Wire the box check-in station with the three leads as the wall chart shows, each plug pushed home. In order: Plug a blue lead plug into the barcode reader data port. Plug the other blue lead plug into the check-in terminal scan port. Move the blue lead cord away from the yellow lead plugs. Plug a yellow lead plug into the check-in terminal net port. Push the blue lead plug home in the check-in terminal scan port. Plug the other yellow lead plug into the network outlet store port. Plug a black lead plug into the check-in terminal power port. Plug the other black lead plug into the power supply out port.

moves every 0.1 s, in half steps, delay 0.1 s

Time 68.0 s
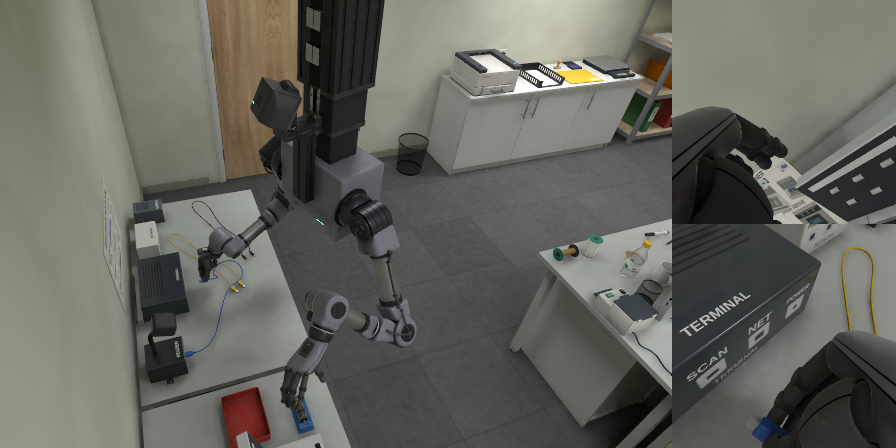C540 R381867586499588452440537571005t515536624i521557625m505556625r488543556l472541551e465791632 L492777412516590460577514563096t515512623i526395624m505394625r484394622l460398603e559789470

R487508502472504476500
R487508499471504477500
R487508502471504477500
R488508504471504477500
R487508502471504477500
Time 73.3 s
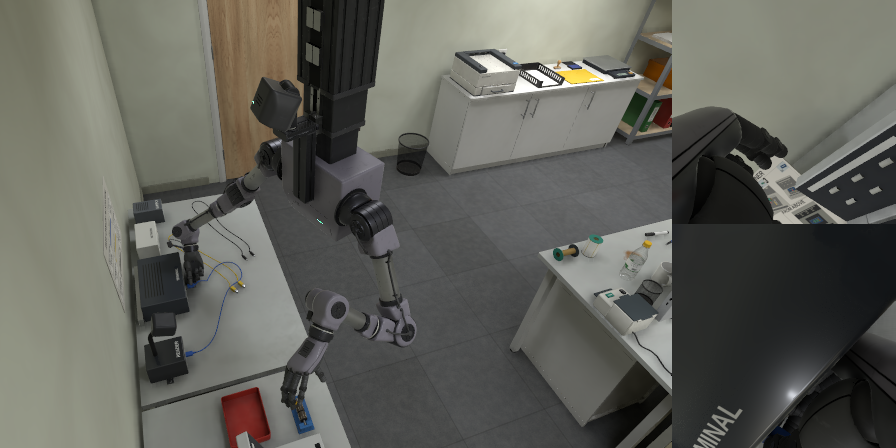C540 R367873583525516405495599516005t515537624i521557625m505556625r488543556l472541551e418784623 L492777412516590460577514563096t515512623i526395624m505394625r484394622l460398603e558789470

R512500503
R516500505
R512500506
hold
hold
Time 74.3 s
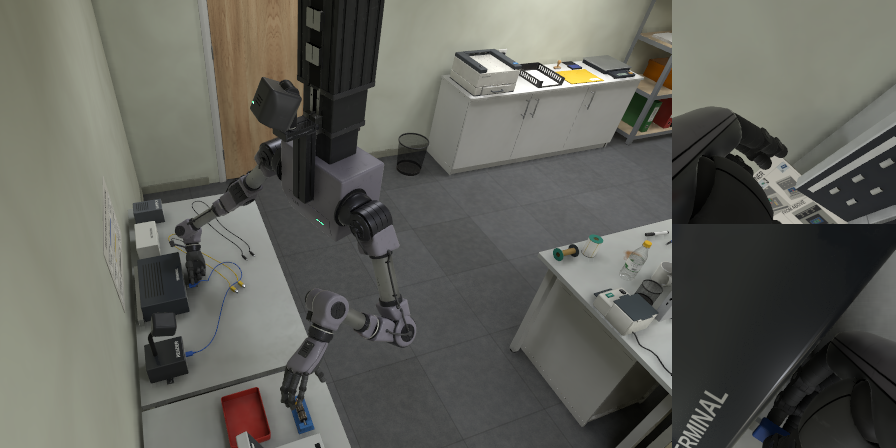C540 R369872583525516404494599515005t515537624i521557625m505556625r488543556l472541551e421784626 L492777412516590460577514563096t515512623i526395624m505394625r484394622l460398603e559789470

R493500497
R493500497
R492498496
R491496494
hold
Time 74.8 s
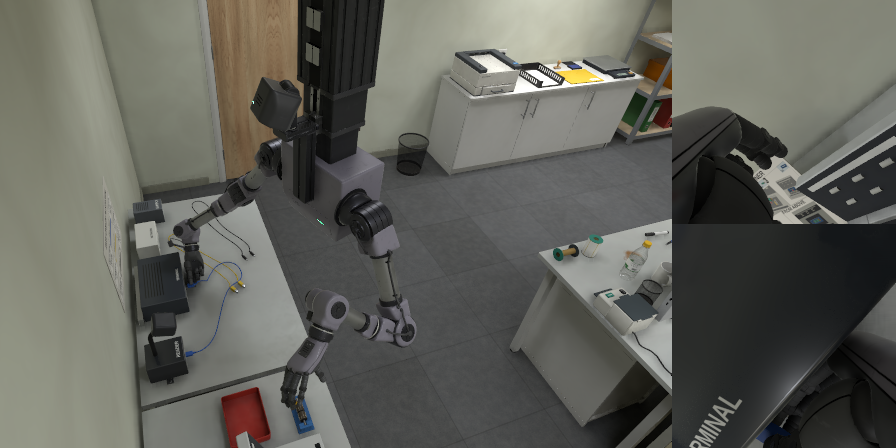C540 R367873583525516405494599515005t515537624i521557625m505556625r488543556l472541551e419784625 L492777412516590460577514563096t515512623i526395624m505394625r484394622l460398603e558789470

hold
R499498498
R504500502
R511500505
R516500505
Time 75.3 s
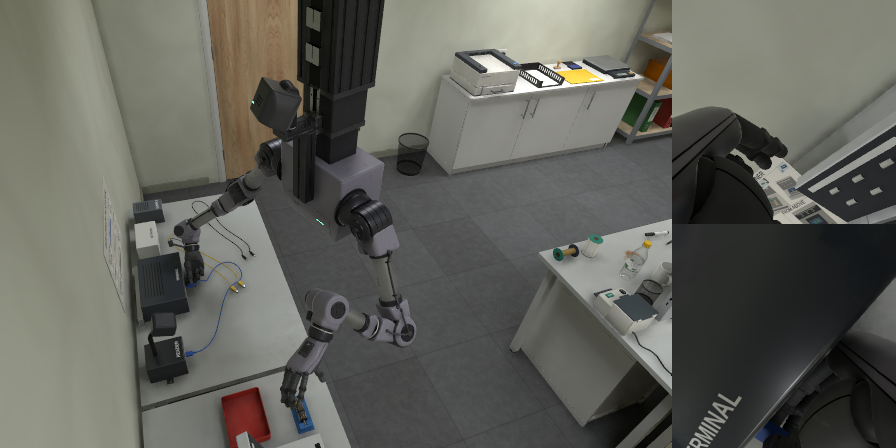C540 R368872583525516404493599515005t515537624i521557625m505556625r488543556l472541551e420784626 L491777412516590460577514563096t515512623i526395624m505394625r484394622l460398603e559789470

R514500505
hold
hold
R494502502
R491504501
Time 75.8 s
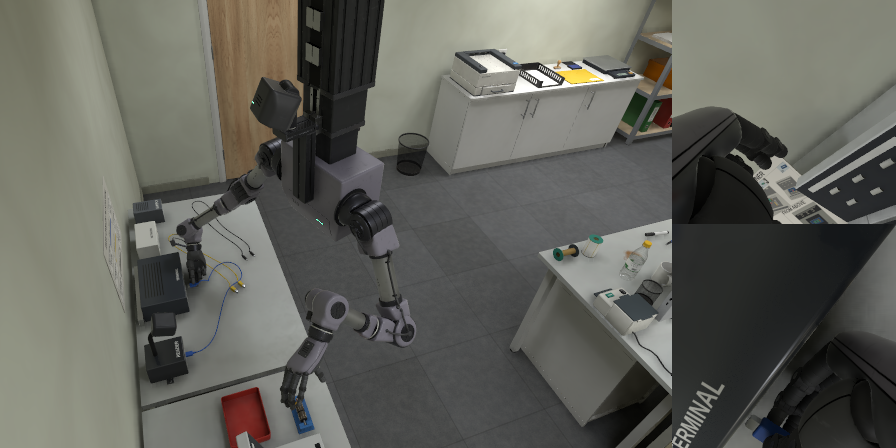C540 R370872584525516404493599515005t515537624i521557625m505556625r488543556l472541551e422784628 L491777412516590460577514563096t515512623i526395624m505394625r484394622l460398603e559789470

R489504498
R490502497m500494498
R492500496
R492498496
R492498496
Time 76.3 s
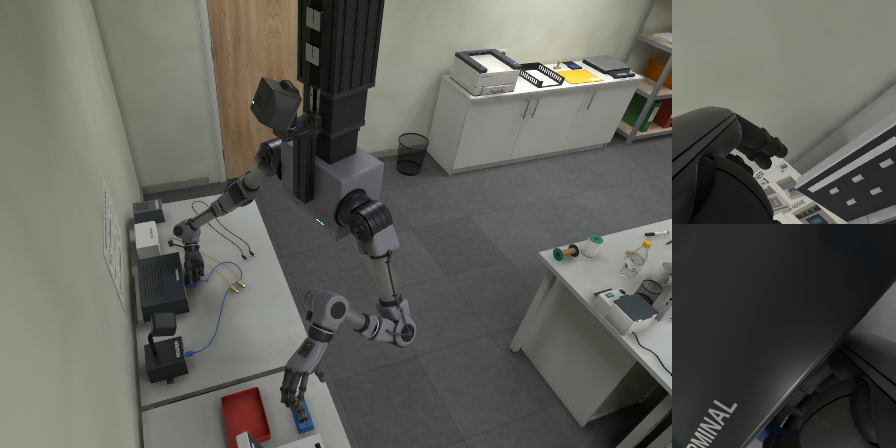C540 R367873583525516404493599515005t515537624i521557625m505557626r488543556l472541551e419784625 L492777412516590460577514563096t515512623i526395624m505394625r484394622l460398603e558789470

R492496496
R492496496
hold
hold
R492500496496500498500
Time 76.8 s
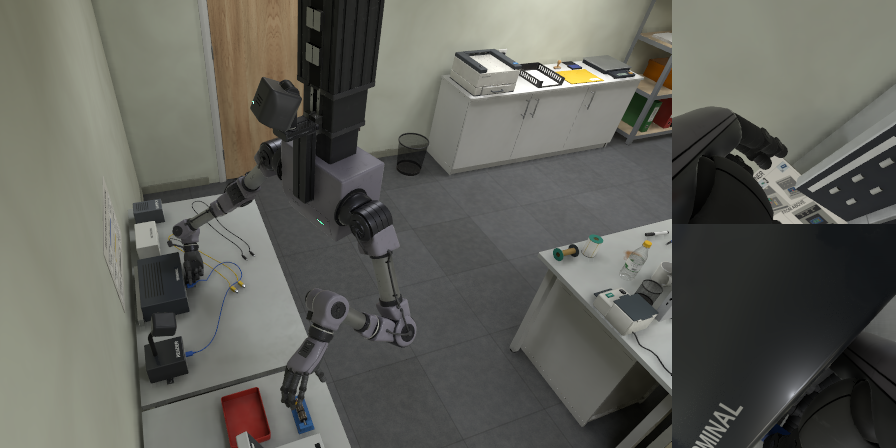C540 R367873583525516405494599515005t515537624i521558626m505556626r488543556l472541551e418784624 L492777412516590460577514563096t515512623i526395624m505394625r484394622l460398603e558789470

hold
R492498496502502503500
R493496497511502505500
R493496497505500504500
R492496496496500501500
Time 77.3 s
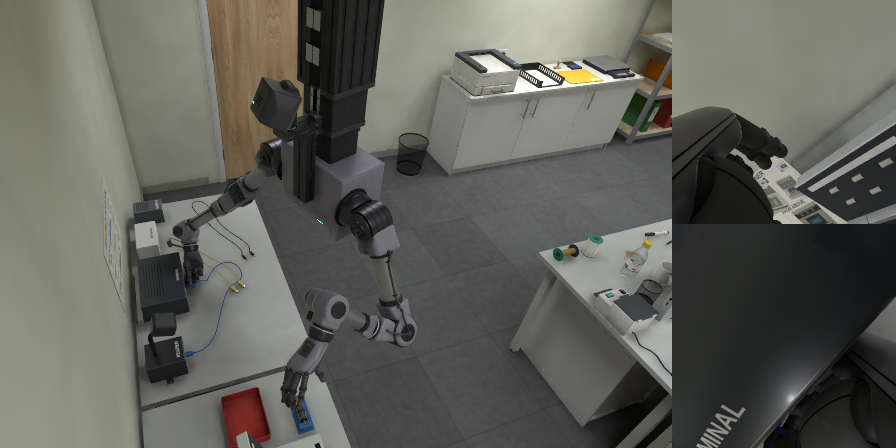C540 R366873583525519405494598518005t515537624i521558626m505557626r488543556l472541551e419784624 L492777412516590460577514563096t515512623i526395624m505394625r484394622l460398603e559789470

hold
hold
hold
Rt504525489i499485494m500489494
Rt505533483i498480491m500485491
R491496494t506534483
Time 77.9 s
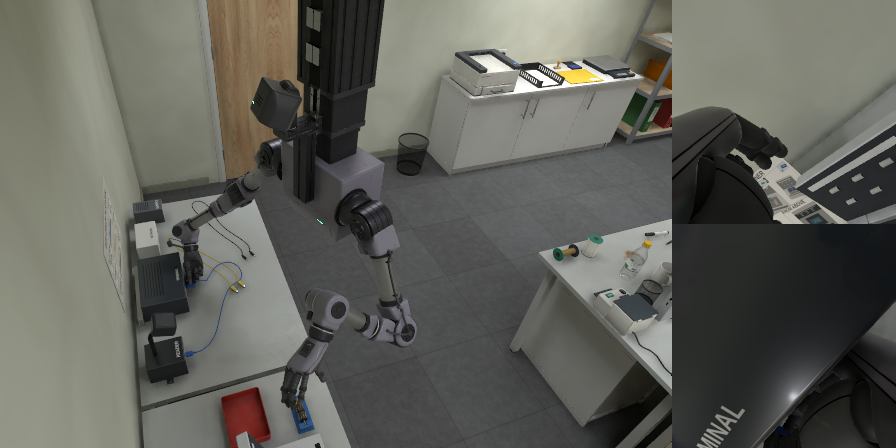C540 R366873583525516405494599515005t515537624i521558626m505556626r488543556l472541551e418784623 L492777412516590460577514563096t515512623i526395624m505394625r484394622l460398603e559789470

Ri498479491m500484492
R490496493t506534483
R486494491
R483492490
R482492489
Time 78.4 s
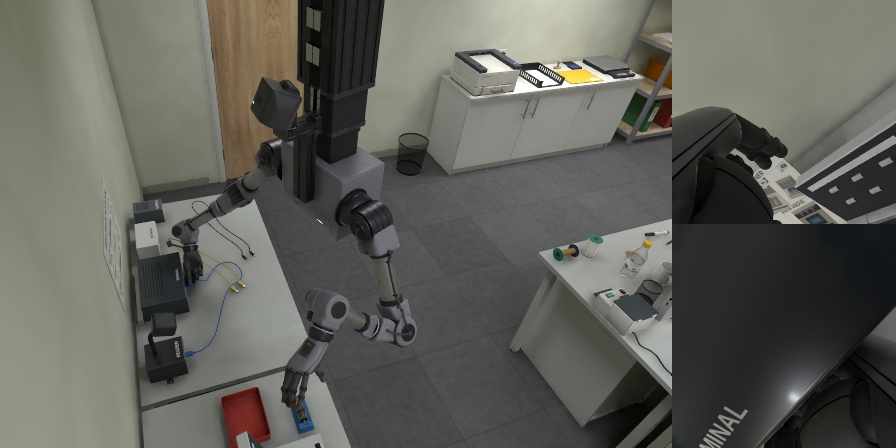C540 R366873583525517405494599516004t514538624i521558626m505556625r488543556l472541551e418784623 L492777412516590460577514563096t515512623i526395624m505394625r484394622l460398603e558789470

R481492487
R478490486
R477490485
R474490484
R473490483t506533482i498480491m500483490
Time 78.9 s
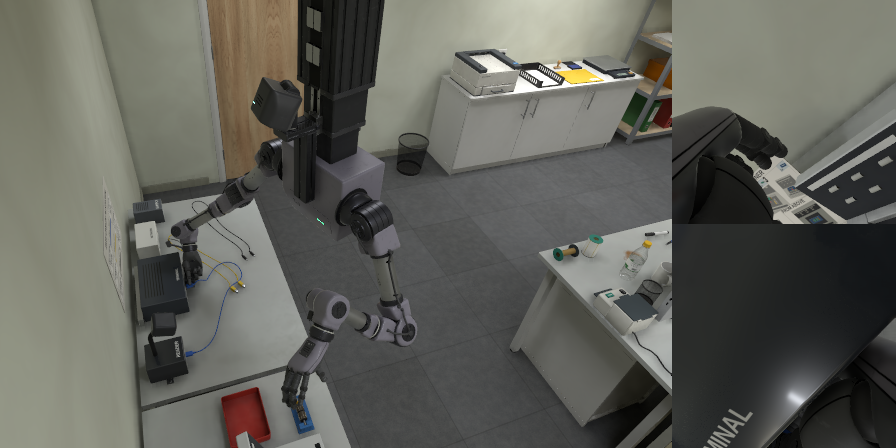C540 R366873583525517405495599516004t514539624i521558626m505557626r488543556l472541551e417784622 L492777412516590460577513563096t515512623i526395624m505394625r484394622l460398603e558789470

R471488481
R473488483
hold
hold
hold
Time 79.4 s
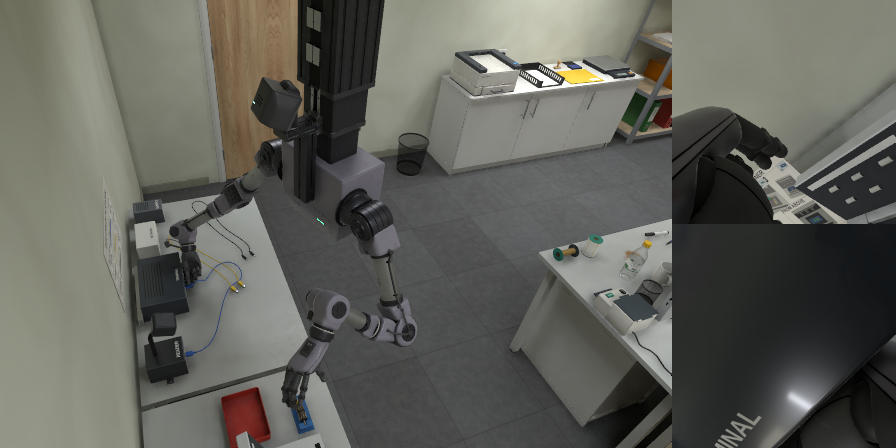C540 R365873583525517405495599516004t514539623i521558626m505557625r488543556l472541551e415784621 L492777412516590460577514563096t515512623i526395624m505394625r484394622l460398603e558789470

R485492489
R491496494
R496498498
R500500500
R504502502
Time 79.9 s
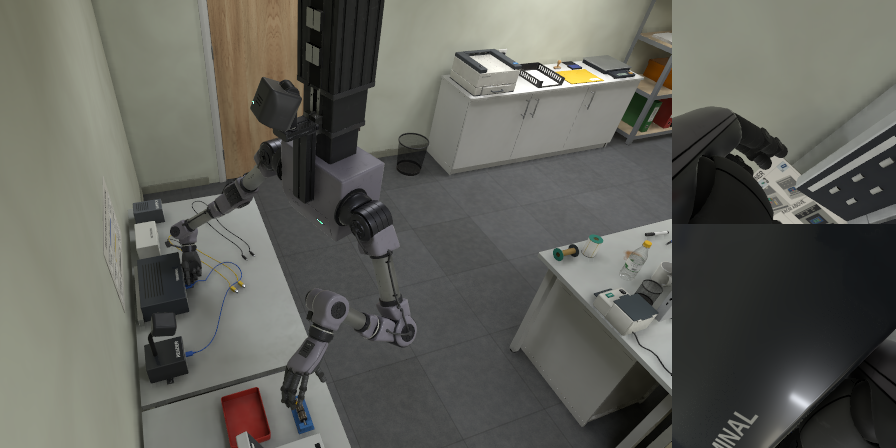C540 R365873583525517405494599516004t514539623i521558626m505557625r488543556l472541551e416784622 L492777412516590460577514563096t515512623i526395624m505394625r484394622l460398603e559789470

R507502503
hold
R505502504
hold
hold
R504500502504500499500t502518493i499490496m500491496
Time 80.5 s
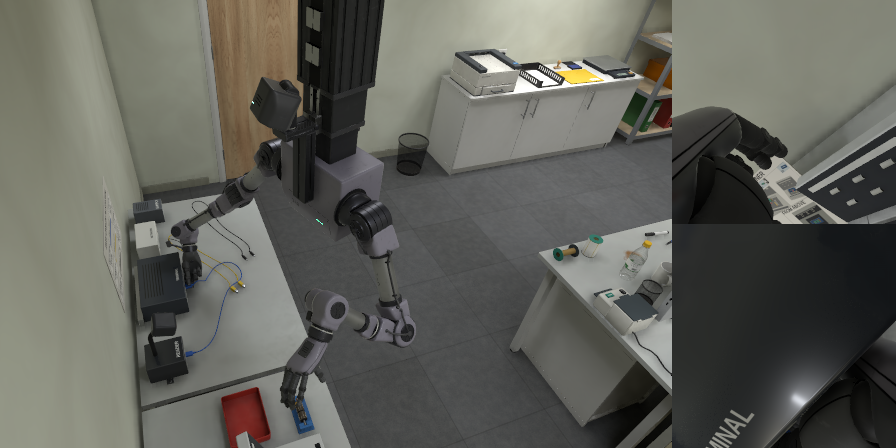C540 R365873583524516404493599515004t515539624i521558626m505557625r488543556l472541551e417784623 L491777412516590460577514563096t515512623i526395624m505394625r484394622l460398603e558789470

R501498502508500501500t500499500i500499500m500499500
R501498502510500503500i500501500m500501500
R501498502512500503500
R501496502516500505500t500500499i500501499m500501499
R501494504517500507500
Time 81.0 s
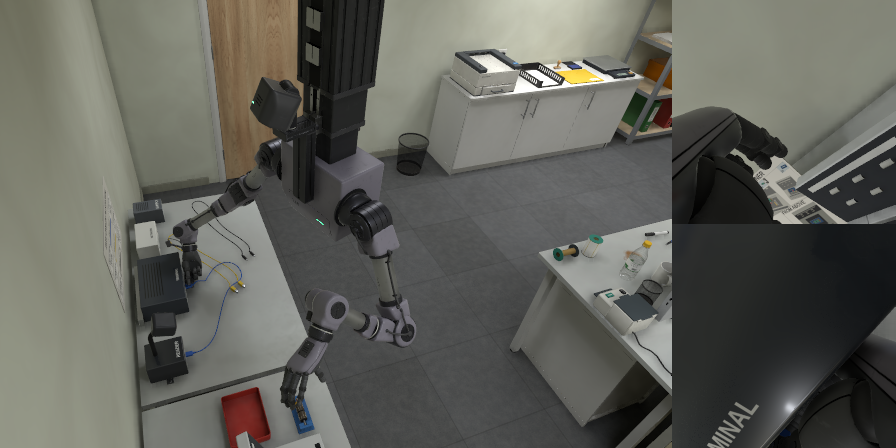C540 R365873583524523406492597522008t515537624i522560626m505559626r488543556l472541551e421784627 L491777412516590460577514563096t515512623i526395624m505394625r484394622l460398603e559789470

R502488513523500511500t500496500i500504500m500504500
R504480522529500513500t500495501i500503500m500504500r500498504l500499504
R514468529529500519500m500504500r500499505
R524462527524498522500t500497501m500502500r500499505l500499504
R531466519522490524500t500495500i500503500m500504500r500499505l500499504
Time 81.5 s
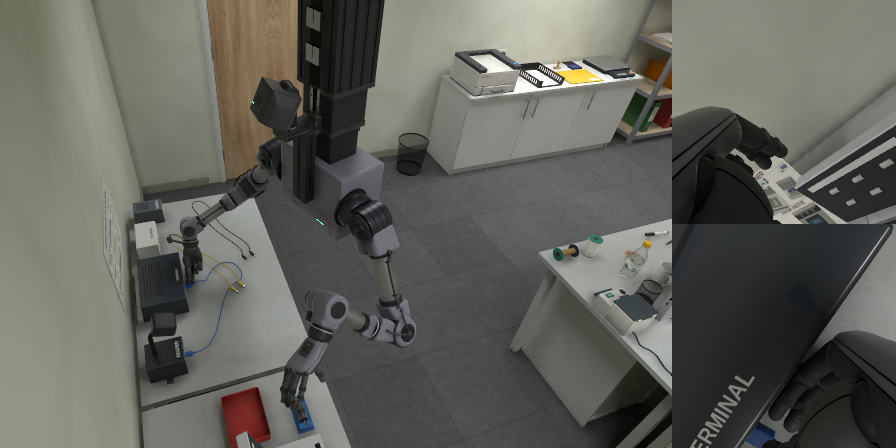C540 R366869587520546414481588543017t515532624i522564626m505564626r488542559l472540554e430781639 L491777412516590460577514563096t515512623i526395624m505394625r484394622l460398603e559789470

R531476509520486525500t500494500i500505500m500504500r500499504l500499504
R531484502519484523500r500499504l500499503
R531486502520484525500l500499502
R527490500522488524500
R521494495525492524500
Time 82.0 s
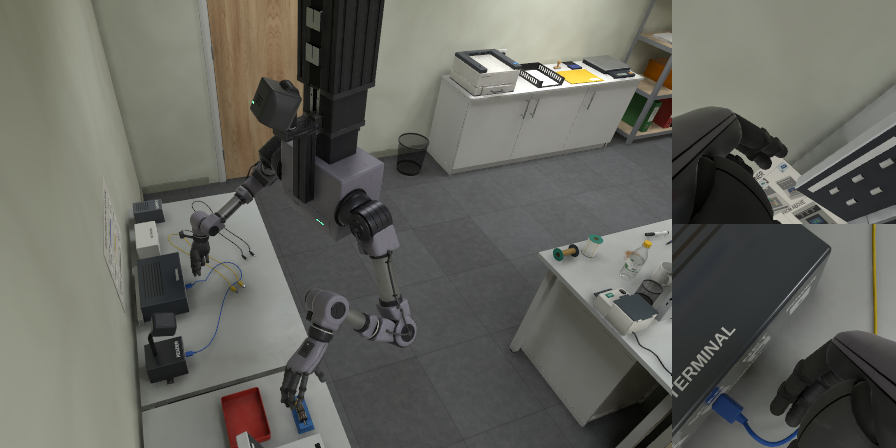C540 R374863591517567427457571556028t515526624i522569626m505568626r489540566l473538559e442777649 L492777412516590460577514563096t515512623i526395624m505394625r484394622l460398603e559789470

R519496491525494524500
R517496490525496524500
R516496491528498524500
R516498491528498524500
R516498488528498524500
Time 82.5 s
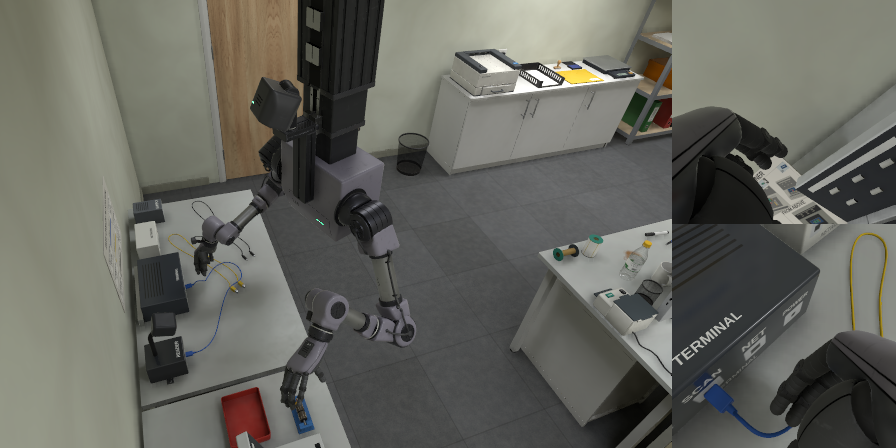C540 R379862590504584446441546567028t515526624i522569626m505568626r489540566l473538559e457784643 L492777412516590460577514563096t515512623i526395624m505394625r484394622l460398603e558789470

R516500491526498523500
R510502493515498514500
hold
R498500501501500502500
hold
